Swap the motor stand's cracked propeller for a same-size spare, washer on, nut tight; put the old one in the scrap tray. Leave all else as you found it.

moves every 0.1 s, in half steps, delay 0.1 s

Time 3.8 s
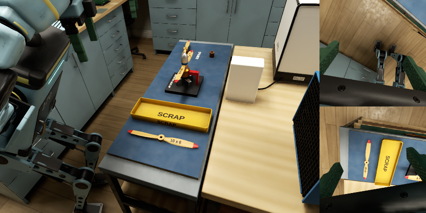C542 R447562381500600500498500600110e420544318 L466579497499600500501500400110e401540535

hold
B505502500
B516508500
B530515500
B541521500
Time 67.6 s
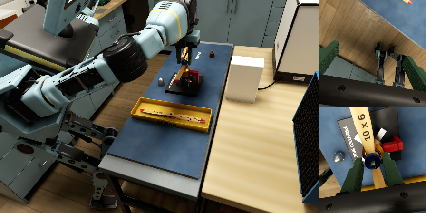C542 R516613437500600500594500466040e471569375 L491579510499600500501500400110e425540548

R500486500500498500500
R498462501500496500500
R488452504500484500500
R473456505500464500500
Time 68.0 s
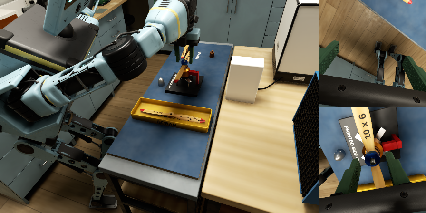C542 R516609437500600500594500467044e471567376 L491579510499600500501500400110e425540548

R463478506500444500500
R454504506500430500500
R447522507500422500500e504506473
R444526509500416500500e504510473
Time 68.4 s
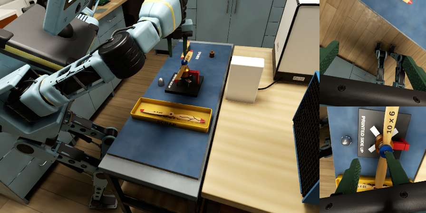C542 R508604439500600500600500506044e470565373 L491579510499600500501500400110e425540548

R442528510500414500500e505512479
R444530509500418500500
R453542509498428501500
R463562508498442501500
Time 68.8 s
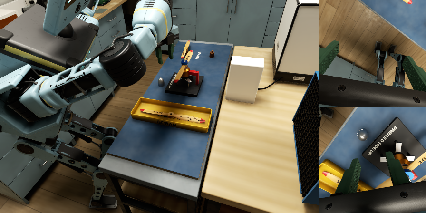C542 R496610441501600500577499564044e471568368 L491579510499600500501500400110e425540548

R475568504500460500500
R488558502501482502500
R496536500
R500516500500500500500
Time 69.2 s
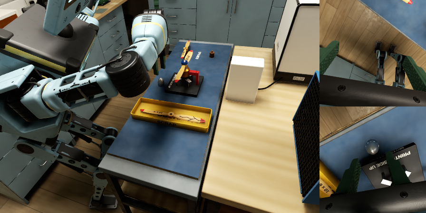C542 R490624442500600500553500585044e473576366 L491579510499600500501500400110e425540548

hold
hold
R502524499
R502548499
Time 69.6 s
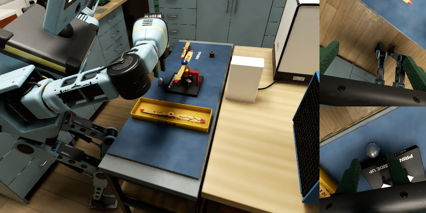C542 R490626442500600500553499585044e474577366 L491579510499600500501500400110e425540548

R502558499
R502554499
R500538500
R500520500
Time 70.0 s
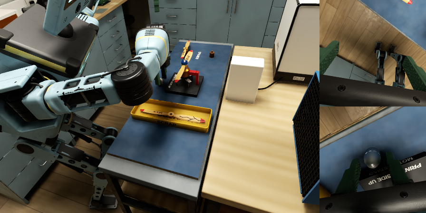C542 R490637442500600500553500585044e475583365 L491579510499600500501500400110e425540548

R500508500
hold
hold
R500500500500500500460
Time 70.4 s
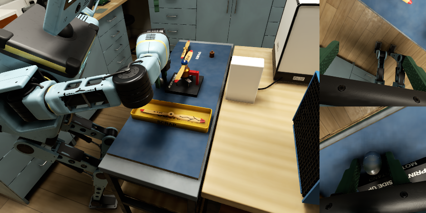C542 R490640442500600500553500585044e475584365 L491579510499600500501500400110e425540548

R500500500500500500460
R500500500500500500464
hold
hold
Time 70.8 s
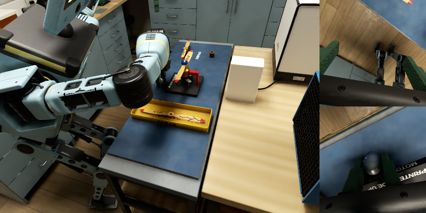C542 R490640442500600500553499585029e475584365 L491579510499600500501500400110e425540548

hold
R500476500500498500500
R504450500500494500500
R512426498500482500500e493460504
R523412497498464501500e490454507
